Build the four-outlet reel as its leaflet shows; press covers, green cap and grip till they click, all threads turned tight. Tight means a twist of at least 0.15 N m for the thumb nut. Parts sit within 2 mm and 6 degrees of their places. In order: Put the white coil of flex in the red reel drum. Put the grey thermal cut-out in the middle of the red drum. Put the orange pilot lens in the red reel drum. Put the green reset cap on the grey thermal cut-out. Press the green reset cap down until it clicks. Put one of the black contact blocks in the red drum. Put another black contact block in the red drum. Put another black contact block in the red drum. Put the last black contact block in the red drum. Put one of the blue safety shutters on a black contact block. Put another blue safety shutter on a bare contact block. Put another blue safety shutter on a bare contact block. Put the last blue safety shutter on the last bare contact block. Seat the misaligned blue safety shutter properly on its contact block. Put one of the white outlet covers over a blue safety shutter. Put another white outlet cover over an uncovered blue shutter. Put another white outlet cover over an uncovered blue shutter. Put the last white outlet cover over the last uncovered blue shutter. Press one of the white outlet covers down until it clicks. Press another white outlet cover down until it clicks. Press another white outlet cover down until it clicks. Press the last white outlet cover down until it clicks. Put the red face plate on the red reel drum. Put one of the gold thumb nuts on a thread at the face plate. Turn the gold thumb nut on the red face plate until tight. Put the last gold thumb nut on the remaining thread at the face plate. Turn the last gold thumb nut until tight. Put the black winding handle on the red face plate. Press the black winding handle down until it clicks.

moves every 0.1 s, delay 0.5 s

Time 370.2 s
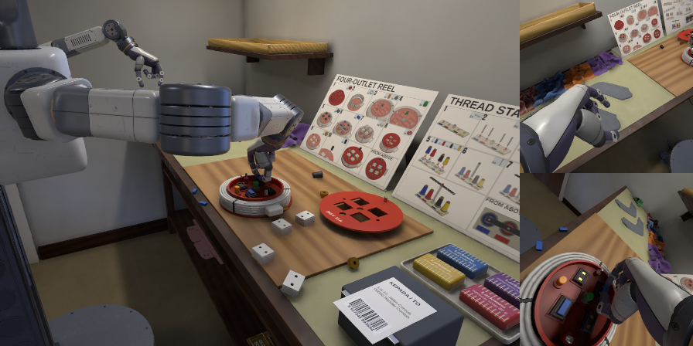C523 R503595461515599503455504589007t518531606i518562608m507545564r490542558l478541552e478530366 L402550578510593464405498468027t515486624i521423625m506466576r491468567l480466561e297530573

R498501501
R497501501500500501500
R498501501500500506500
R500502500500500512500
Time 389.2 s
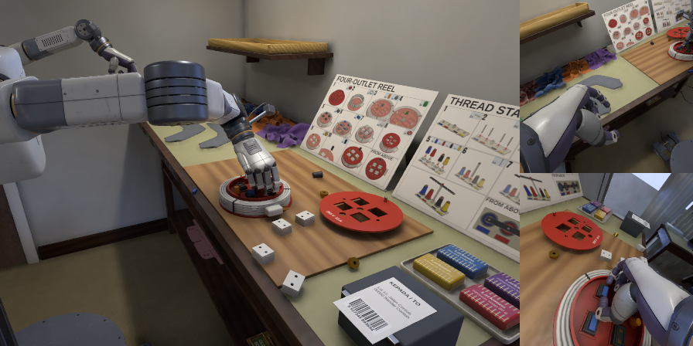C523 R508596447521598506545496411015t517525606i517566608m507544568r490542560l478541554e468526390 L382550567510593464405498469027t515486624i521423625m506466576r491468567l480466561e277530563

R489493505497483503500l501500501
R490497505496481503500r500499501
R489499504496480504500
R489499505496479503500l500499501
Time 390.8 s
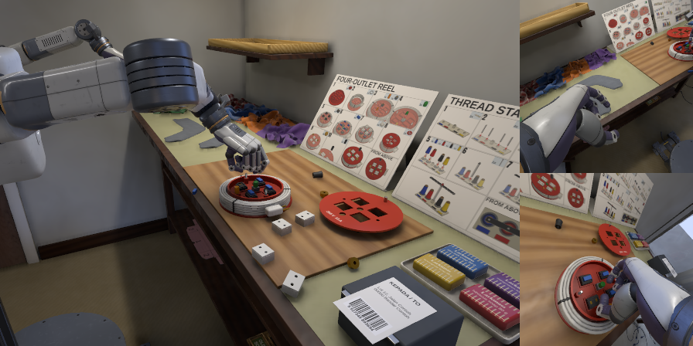C523 R493588453504600500596496472012t517528606i518567608m507543574r490540566l479539559e466518380 L382550567510593464405498469027t515486624i521423625m506466576r491468567l480466561e277530563

R486500506495480500500
R487500506495480499500
R486500506496479498500e498497495
R486500506496480498500e498495496
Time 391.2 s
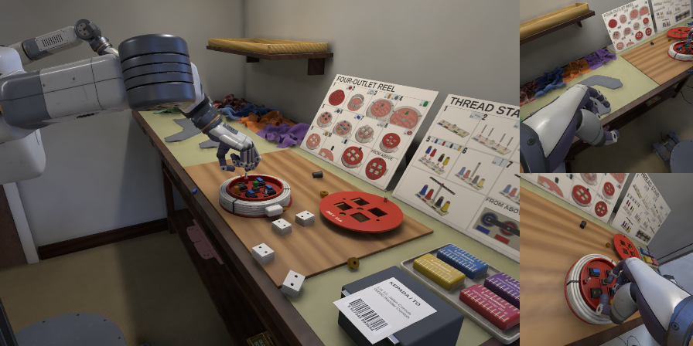C523 R488588455504600494600496500012t517528606i518567608m507543574r490540566l479539559e465517377 L382550567510593464405498469027t515486624i521423625m506466576r491468567l480466561e277530563

R486500505496480498500e498497495
R486500505496480497500e498497496
R486501505496480497500
R486501506496479498500
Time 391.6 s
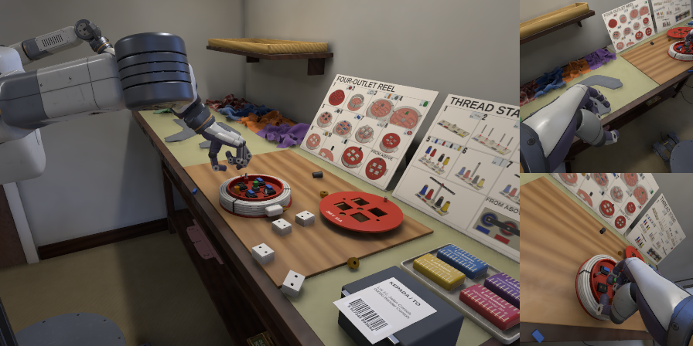C523 R482588458507599489596496527012t517528606i518567608m507543574r490540566l479539559e464516376 L382550567510593464405498469027t515486624i521423625m506466576r491468567l480466561e277530563

R486502506496479498500
R486503505496479497500
R486504505496480497500
R485505505497480496500e499499497
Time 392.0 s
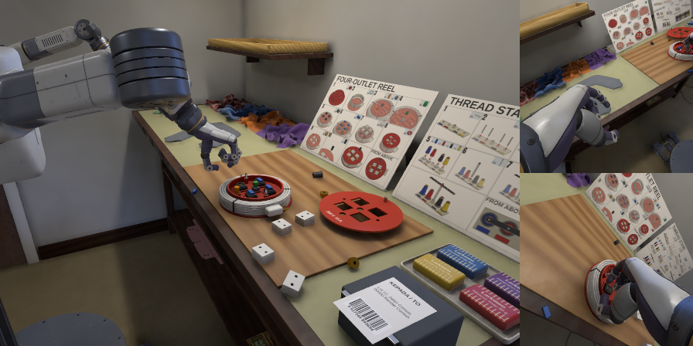C523 R477588460514598486585495553012t517528606i518567608m507543574r490540566l479539559e464515374 L382550567510593464405498469027t515486624i521423625m506466576r491468567l480466561e277530563

R486505505498480496500
R486506505498480496500
R486508504498480496500
R486509504498479495500
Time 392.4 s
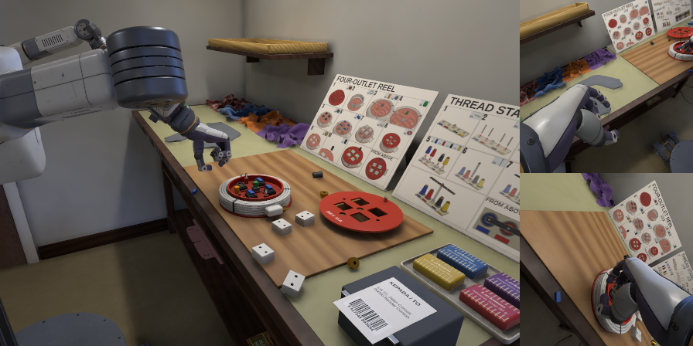C523 R472589462522596486567496574012t517528606i518567608m507543574r490540566l479539559e463515373 L382550567510593464405498469027t515486624i521423625m506466576r491468567l480466561e277530563

R486509504498479495500e500510494
R486508504499480496500e500512492
R486508504499481496500e500510494
R490506503499485497500
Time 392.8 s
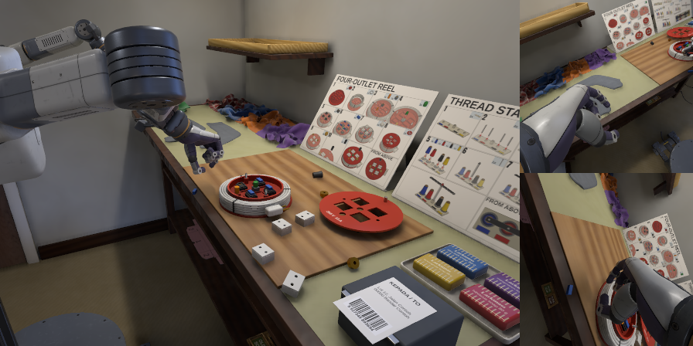C523 R467591464531595489544496590012t517528606i518567608m507543574r490540566l479539559e463516372 L382550567510593464405498469027t515486624i521423625m506466576r491468567l480466561e277530563

R494504502499491498500
R499501501
hold
hold
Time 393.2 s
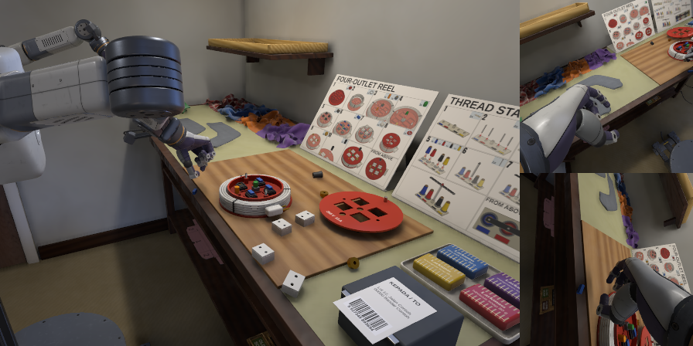C523 R462594466539592497517496598012t517528606i518567608m507543574r490540566l479539559e463519369 L382550568510593464405498469027t515486624i521423625m506466576r491468567l480466561e277530563

hold
R499508499500501500500t500498500i500501499
R498516497500502500500
R497522496500503500500
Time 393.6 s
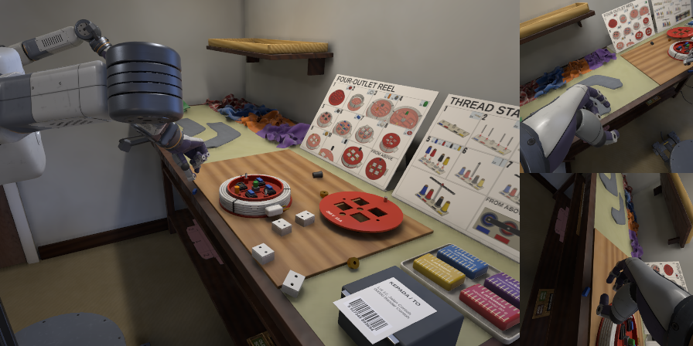C523 R460595467541591500506497600012t517528606i518567608m507543574r490540566l479539559e463520369 L382550568510593464405498469027t515486624i521423625m506466576r491468567l480466561e277530563

R497523496500503500500
R498522497500503500500
R499518499
R499510500
hold
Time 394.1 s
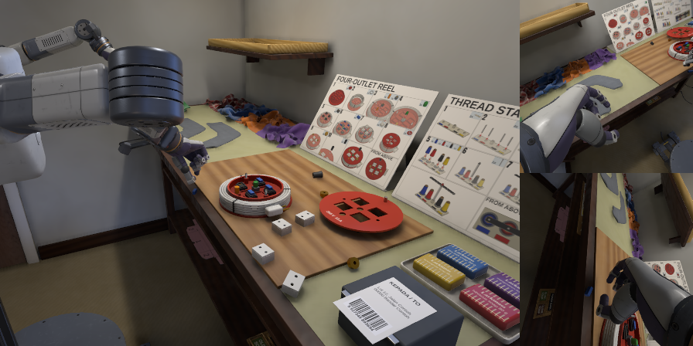C523 R459599466541591500508497600014t517526606i518567607m507543574r490540566l479539559e464524370 L382550567510593464405498469027t515486624i521423625m506466576r491468567l480466561e277530563

Ri499501501
Ri499501502
hold
Rt500505500i500496501
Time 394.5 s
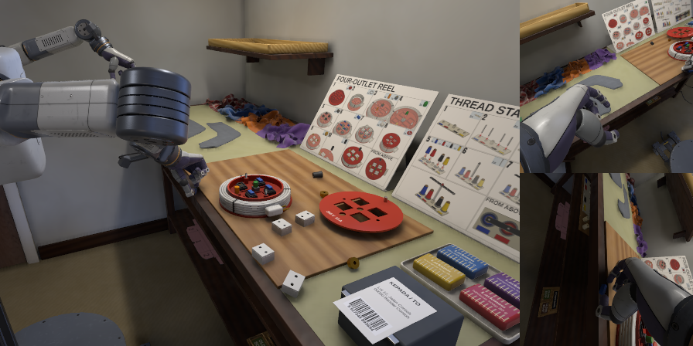C523 R459607465541591499511497599014t517526606i518567606m507543574r490540566l479539559e465529371 L382550567510593464405498469027t515486624i521423625m506466576r491468567l480466561e277530563

R501502499
Ri500495500
Rt500502500i500495500
Rt500502500
Rt500498499i500499499
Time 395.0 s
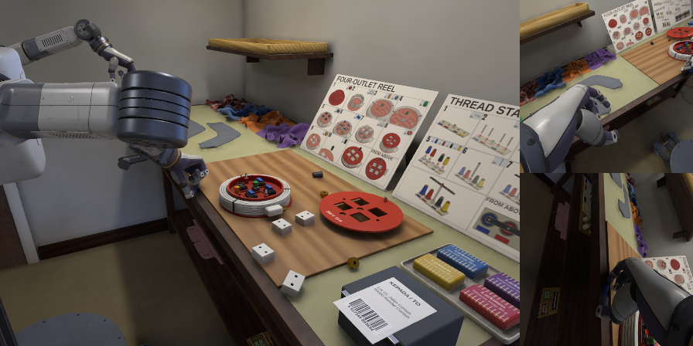C523 R458607465541591499511496599013t517527606i517567607m507543574r490540566l479539559e465529371 L382550567510593464405498469027t515486624i521423625m506466576r491468567l480466561e277530563

Rt500501498i500497498m500500498r500500498l500500499
Ri501497498m500500497r500500497l500500497
R501498499t501503499m500500497
R501490499i501496499m500500497r500500497e499489499
R501478501m500500497r500500497l501501498
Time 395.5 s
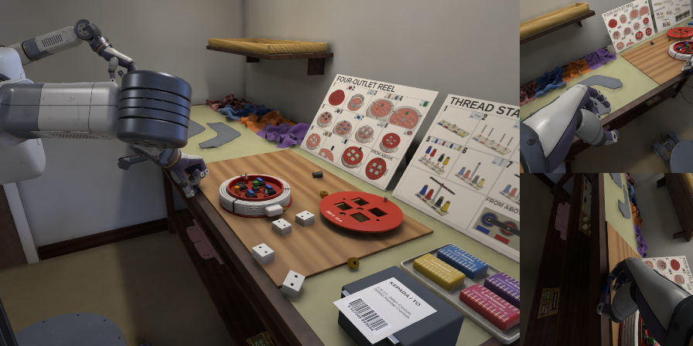C523 R458607465541591499511496599008t517531607i518563608m507543574r490540566l479539559e465529371 L382550567510593464405498469027t515486624i521423625m506466576r491468567l480466561e277530563

R502465504t500501500i500498500m500500497l501501498
R505466506500499504500m500500497r500501498l500501498
R508476507500499511500
R510488508501499517500t499502499i500496499r500501499
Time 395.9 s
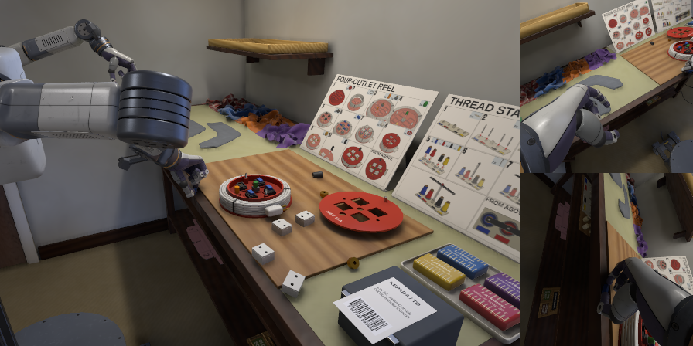C523 R459607465541591499511497599007t518531605i518562607m507543571r490540563l478539557e465528371 L382550567510593464405498469027t515486624i521423625m506466576r491468567l480466561e277530563

R512494509502499519500e497493495
R513497510502499520500e499498498
R513498511502499520500e501502502
R513499512502500520500e503507504
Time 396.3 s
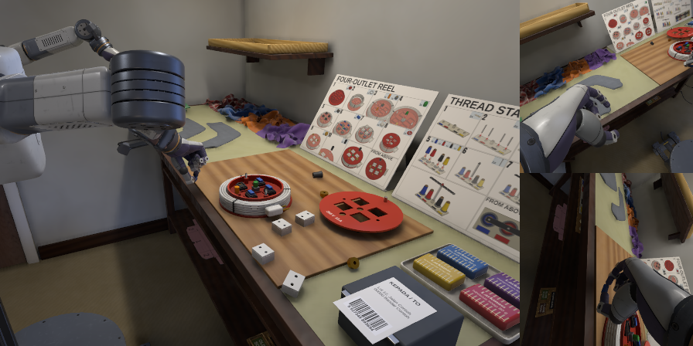C523 R460595466538592499510497599007t518531606i518562608m507544567r490541560l479541554e463519369 L382550567510593464405498469027t515486624i521423625m506466576r491468567l480466561e277530563

R513500512502500520500e505515506
R513501512502499520500
R513500512502499520500
R513500512502499520500
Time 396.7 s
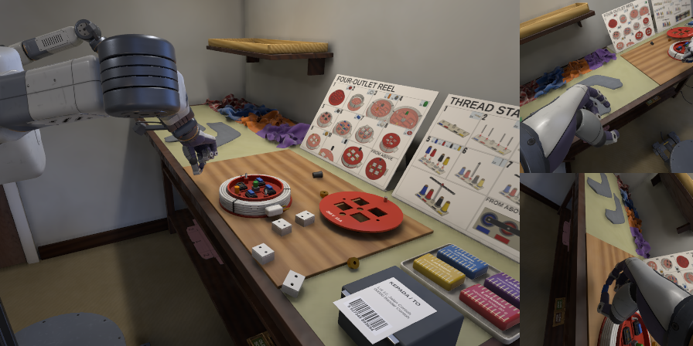C523 R463593470514599501510498600007t517531606i518562608m507544566r490541560l478541554e462517368 L382550567510593464405498469027t515486624i521423625m506466576r491468567l480466561e277530563

R513501513502499520500
R513502512502499520500
R512502512502499520500
R512502511502499520500
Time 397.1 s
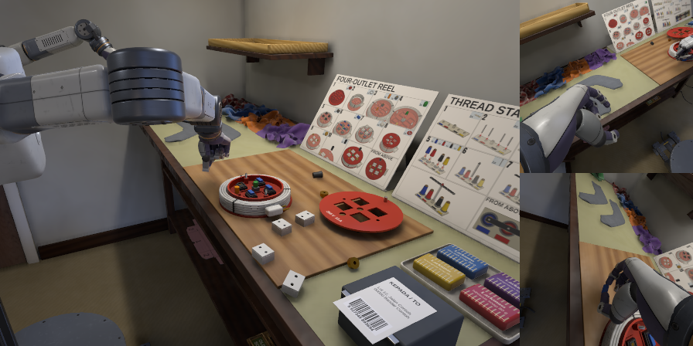C523 R468593475487599504510498600007t517531606i518562608m507544566r490541560l478541554e464524371 L382550567510593464405498469027t515486624i521423625m506466576r491468567l480466561e277530563

R511503511502499520500
R510509510502499517500
R509517509501499513500
R506522507500499508500
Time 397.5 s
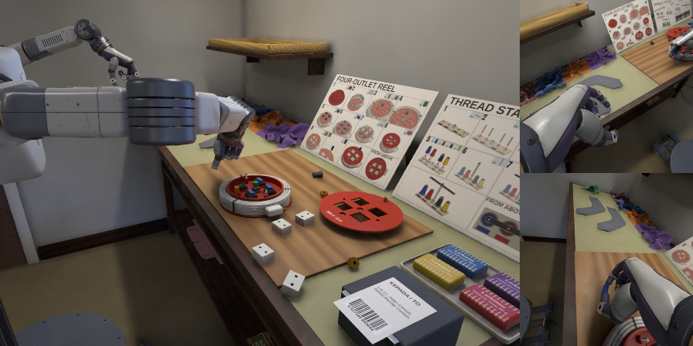C523 R472593480461592506509498600007t517531606i518562608m507544566r490541560l478541554e467533377 L382550567510593464405498469027t515486624i521423625m506466576r491468567l480466561e277530563

R503523504
R501518501
R500510499
hold
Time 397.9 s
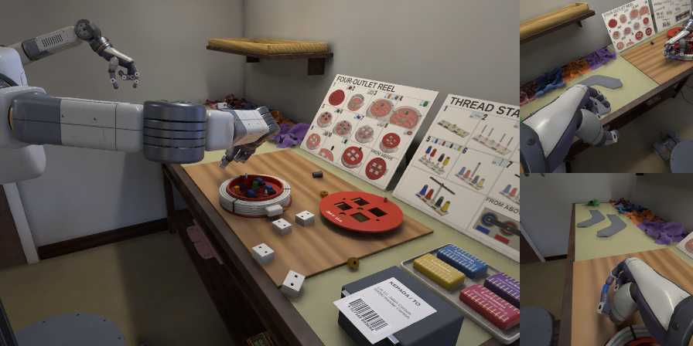C523 R475595484440580507508497600007t517531606i518562608m507544566r490541560l478541554e468543386 L382550567510593464405498469027t515486624i521423625m506466576r491468567l480466561e277530563

R500500500
hold
hold
R501502500
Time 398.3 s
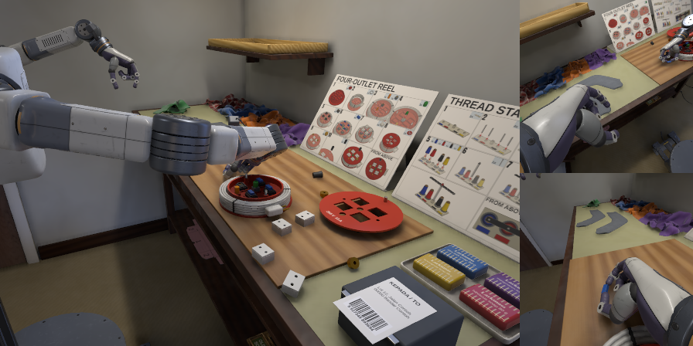C523 R476602485436576507508498600007t517531606i518562608m507544566r490541560l478541554e468548390 L382550567510593464405498469027t515486624i521423625m506466576r491468567l480466561e277530563

R501504500499500499500
R501505500
R500504500
R500503500
hold
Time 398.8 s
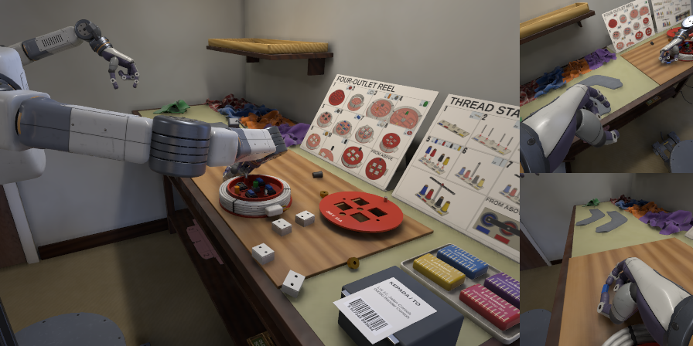C523 R476603485436577507508498600007t517531606i518562608m507544566r490541560l478541554e468548390 L382550567510593464405498469027t515486624i521423625m506466576r491468567l480466561e277530563

hold
hold
Rt500501500i500498499
Rt500501500i500499500
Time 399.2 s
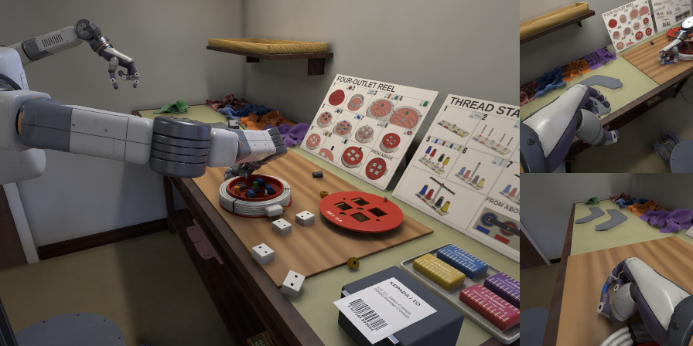C523 R477605485437577506508498600007t517531606i518562608m507544566r490541560l478541554e468548390 L382550567510593464405498469027t515486624i521423625m506466576r491468567l480466561e277530563

Rt500498500i500502500
Rt500495500i500505500
Rt500494501
Rt500497500
Ri499502500
hold
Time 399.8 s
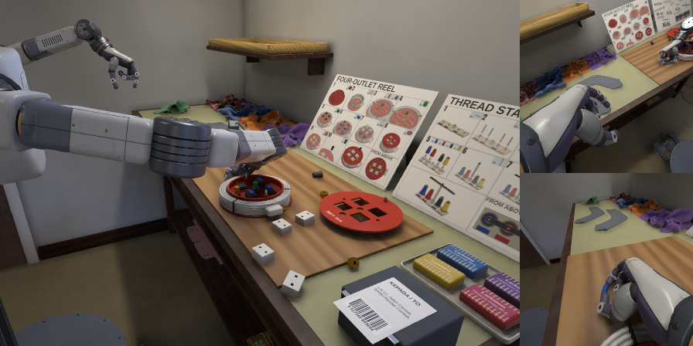C523 R477605485437577506508498600008t517531607i518563608m507544566r490541560l478541554e468548390 L382550567510593464405498469027t515486624i521423625m506466576r491468567l480466561e277530563

R500496500
R500488500
R501479500500500499500m500500502r500500502l500500501
R502471501500500498500m500500505l500500502
R503473501500500493500m500500506r500501503
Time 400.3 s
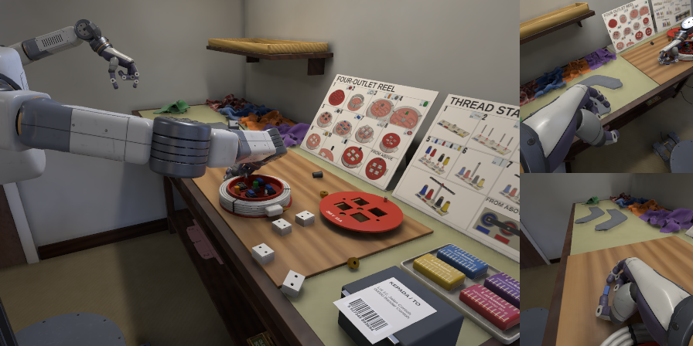C523 R477605485437577506508498600015t517526607i517568608m507544566r490541560l478541554e468548390 L382550567510593464405498469027t515486624i521423625m506466576r491468567l480466561e277530563

R502481501499499487500m500500505r500500502l500500502
R502491501499499482500r500500502
R503495502500499481500m500500502r500500502l500500502
R504498502500499481500r500500502
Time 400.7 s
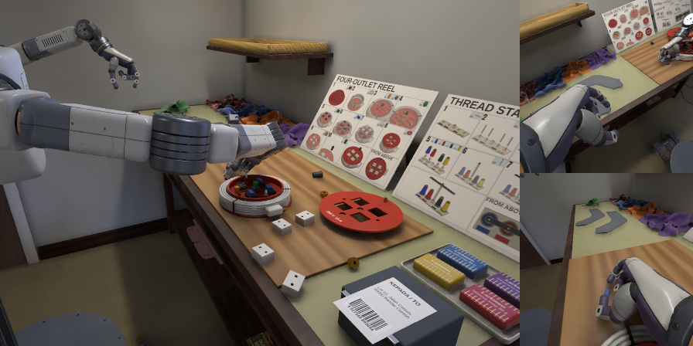C523 R477598485438578506508498600015t517526606i517568608m507543568r490541561l478541555e468545389 L382550567510593464405498469027t515486624i521423625m506466576r491468567l480466561e277530563

R504499501499499481500e499480495
R503501502499500480500r500499501l501499501
R504501502500500480500r500499501
R504504502500499480500
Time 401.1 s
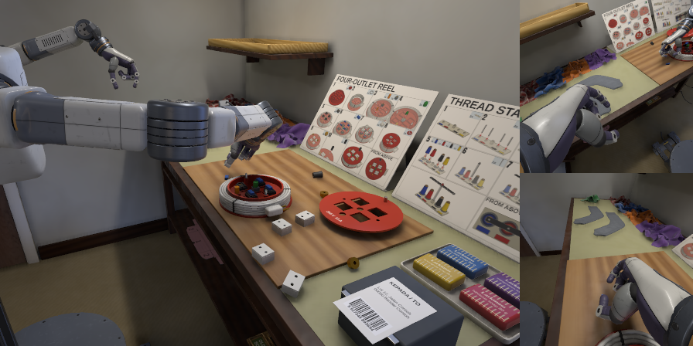C523 R479593486455589505506498600015t517526606i517568608m507543573r490541564l478541557e468538386 L382550567510593464405498469027t515486624i521423625m506466576r491468567l480466561e277530563

R506507502500499481500l500499501
R505507502500499485500
hold
R500501500500500497500
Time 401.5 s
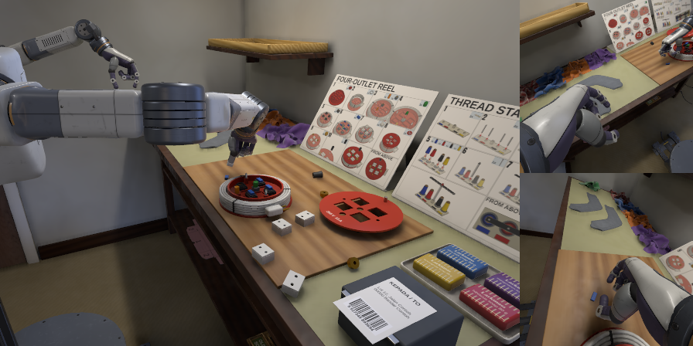C523 R481593486480598504505497600015t517526606i517568608m507543574r490541565l479540559e468531384 L382550567510593464405498469027t515486624i521423625m506466576r491468567l480466561e277530563

hold
hold
hold
R495506498t500498500i500502500
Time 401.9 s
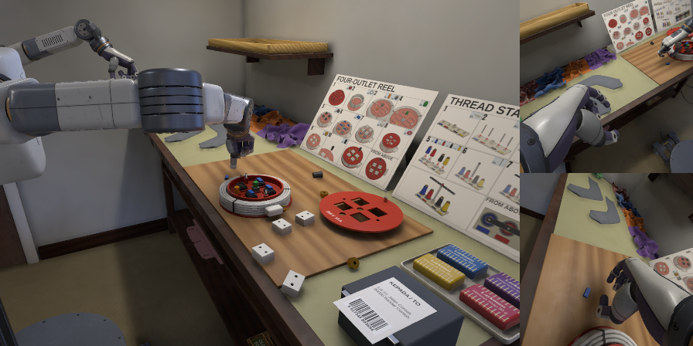C523 R484595487500600504503496600015t517526606i517568608m507543574r490540566l478539559e468528384 L382550567510593464405498469027t515486624i521423625m506466576r491468567l480466561e277530563

R490513497500501500500
R486520495500502500500
R487521495500502500500e500500500
R490520496i500500499
R496517499
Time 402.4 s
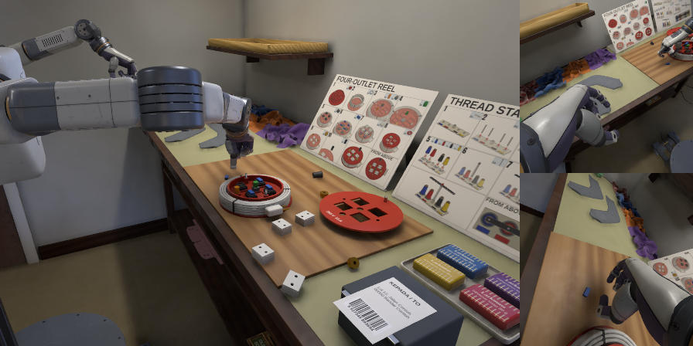C523 R484596487500600504503496600015t517526606i517568608m507543574r490540566l478539559e468528383 L382550567510593464405498469027t515486624i521423625m506466576r491468567l480466561e277530563

R499511500
hold
hold
R500500500t500505500i500495500
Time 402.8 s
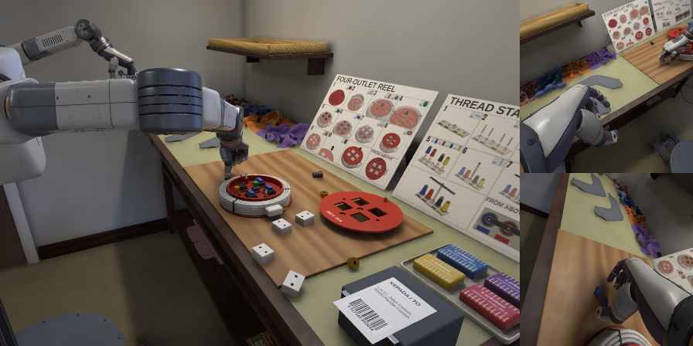C523 R479603485500600504505496600018t517524606i517570608m507543574r490540566l478539559e468528383 L382550567510593464405498469027t515486624i521423625m506466576r491468567l480466561e277530563

R500499500
hold
Ri500495500
Rt500501500
Rt500501500i500495500
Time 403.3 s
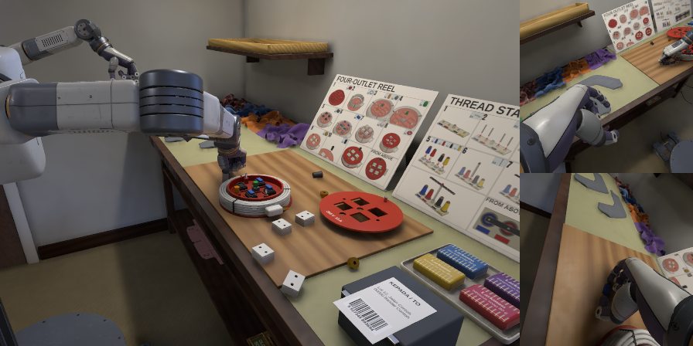C523 R478606485500600504506496600017t517524606i517570607m507543574r490540566l478539559e468529383 L382550567510593464405498469027t515486624i521423625m506466576r491468567l480466561e277530563

Rt500503500i500498500
R500499500t500500499i500499499
R500492500t500502498i500497498m500500497r500500497l501501498
R500482500i501497498
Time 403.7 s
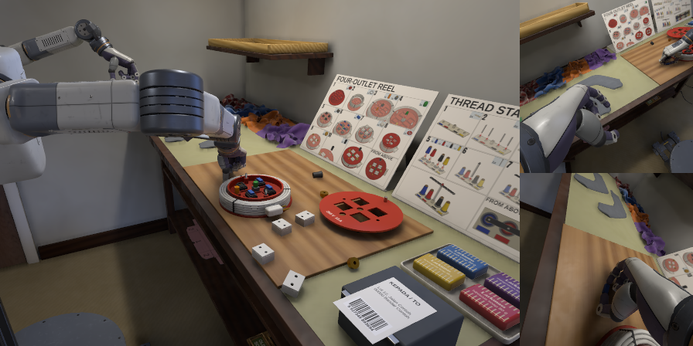C523 R478606485500600504505496600009t517529606i518564608m507543574r490540566l478539559e468529383 L382550567510593464405498469027t515486624i521423625m506466576r491468567l480466561e277530563

R501467498500501500500t501504499i501496499m500500497l501501497
R502459495500500500500m500500497r500500497l500500498
R506464486500494501500m500500497l500500498
R510477475499486501500m500500497r500500497l500500498e495502477
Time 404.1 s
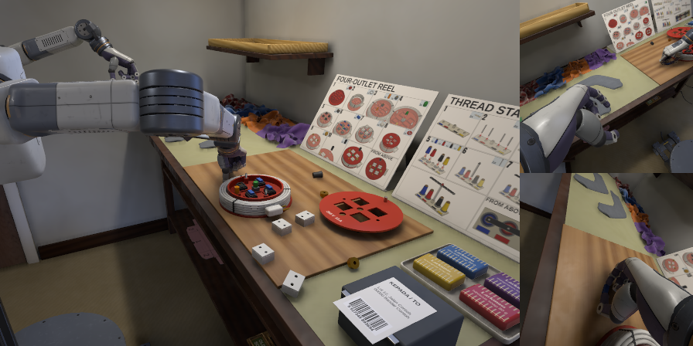C523 R478606485500600504505496600008t517529606i518562608m507543574r490540566l478539559e468529383 L382550567510593464405498469027t515486624i521423625m506466576r491468567l480466561e277530563

R515490466500482501500m500500497r500500497l500501498e495510476
R517496461500480500500
R518500459500479500500m500500497r500501498l500501498
R517500460500479500500
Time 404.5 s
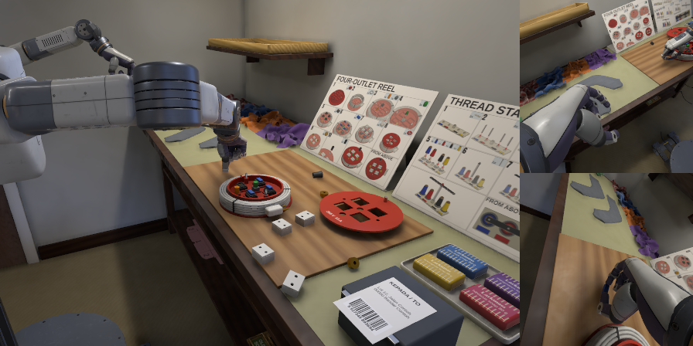C523 R479593484501600504505496600007t518531606i518562608m507543570r490540562l479540556e466525378 L382550567510593464405498469027t515486624i521423625m506466576r491468567l480466561e277530563

R516503463500480500500
R514506467500482500500t499502499m500501499r499501499l500500499
R509513478499488500500e499504498
R505518489
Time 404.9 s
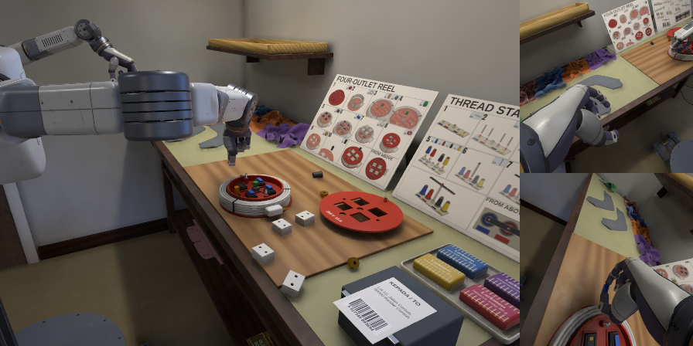C523 R484589470499600503482496598007t518531606i518562608m507543567r490540559l478541554e464530369 L382550567510593464405498469027t515486624i521423625m506466576r491468567l480466561e277530563

R502514497
hold
R500501500
hold
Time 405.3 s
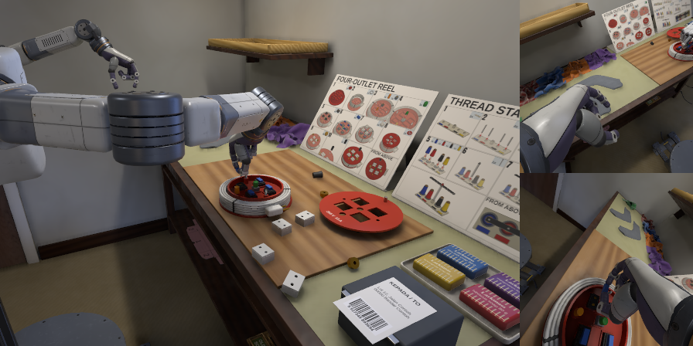C523 R490590457498600504458496590007t518531606i518562608m507544564r490542558l478541552e463534365 L382550567510593464405498469027t515486624i521423625m506466576r491468567l480466561e277530563

hold
R499500500501500492500
R499501500501501484500
R499501499501501479500
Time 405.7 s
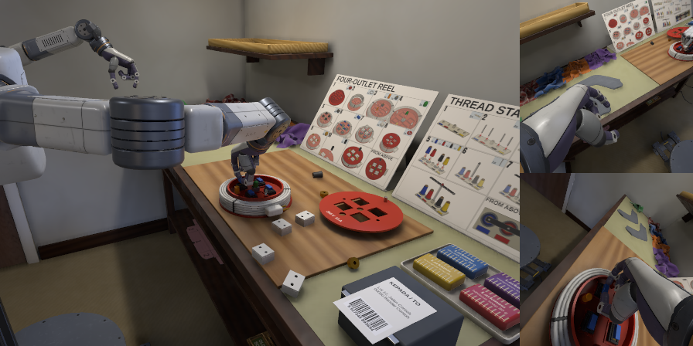C523 R491595455498600503456497590007t518531607i518562608m507544564r490542557l478541552e463534366 L382550567510593464405498469027t515486624i521423625m506466576r491468567l480466561e277531563

R499502499501501480500
R499503500500501487500
R500503500
R500502501500500499500
R499502500
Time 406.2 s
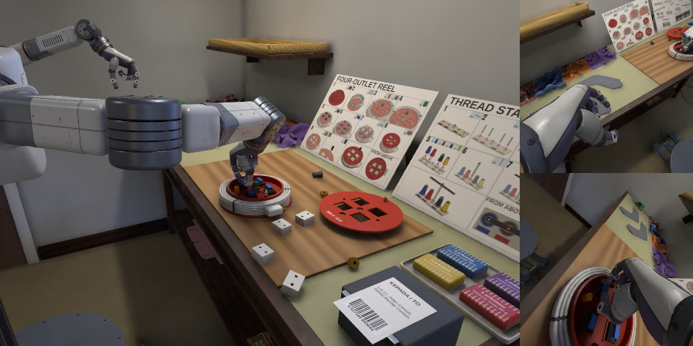C523 R491595455511599503456502590007t518531607i518562608m507544564r490542557l478541552e461533361 L382550567510593464405498469027t515486624i521423625m506466576r491468567l480466561e277531563

R497501501
R497501501500500501500
R498501501500500506500
R500502500500500512500
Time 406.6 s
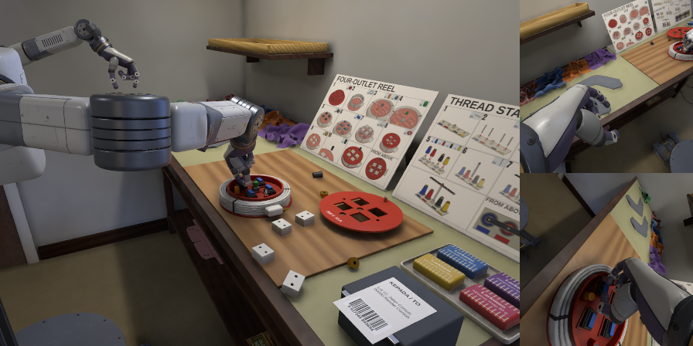C523 R491596455526596503458509590007t518531607i518562608m507544564r490542557l478541552e460532359 L382550567510593464405498469027t515486624i521423625m506466576r491468567l480466561e277531563

R502502500500500515500
R502502500500500515500
R503501500500500513500
R503501500500500511500e506503511
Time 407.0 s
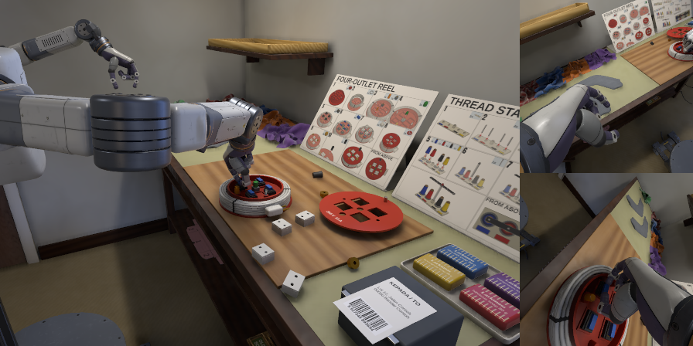C523 R490596455526597503458508590007t518531607i518562608m507544564r490542557l478541552e460533359 L382550567510593464405498469027t515486624i521423625m506466576r491468567l480466561e277531563

R503501500500500507500
hold
hold
R500500499
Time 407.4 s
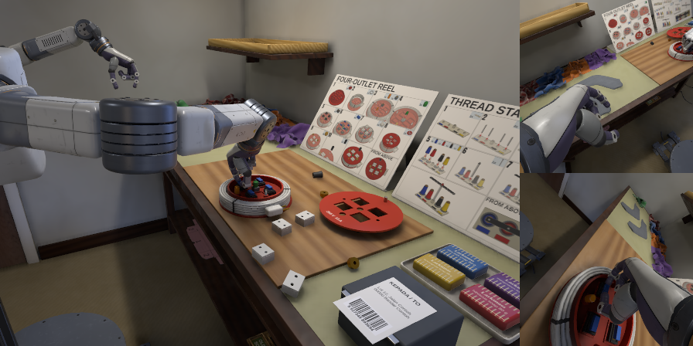C523 R490597455507600504457500590007t517531607i518562608m507544564r490542557l478541552e462535363 L382550567510593464405498469027t515486624i521423625m506466576r491468567l480466561e277531563

hold
hold
hold
Rt501502499
